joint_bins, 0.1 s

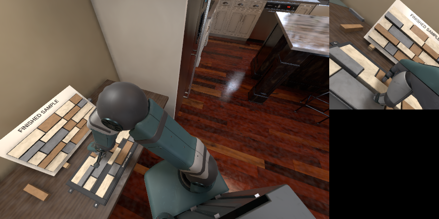R joints -54 33 124 -14 7, 339 422 861, -6 5 -100, 66 75 0, 22, tips 15 21 124, 15 73 125, 6 43 68. Torso joints 629. Base. Camera 10 149 1573, 57 -20 -80, -33 -94 0

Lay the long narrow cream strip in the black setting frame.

128 128 128 128 128 60 128 128 128 128 128 128 128 128 128 128 128 128 128
